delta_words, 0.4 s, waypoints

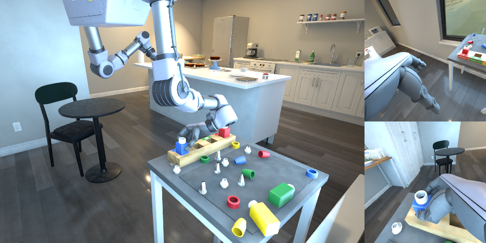R 4 426 802, -54 71 -44, -64 -1 77, 36, tips 16 20 124, 23 72 125, 5 71 125, -12 43 56, -28 40 51. L -117 202 1298, 9 95 -31, -98 3 -19, 96, tips 15 12 123, 26 -105 124, 5 -106 125, -16 -106 122, -40 -102 103. Base. Camera 1347, 0 37 93, 100 -1 0

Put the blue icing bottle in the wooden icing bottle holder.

R down 1 tipaway 0 open 4t500498499i500502500m500502500r500500500l500500500 L right 0 B500500500
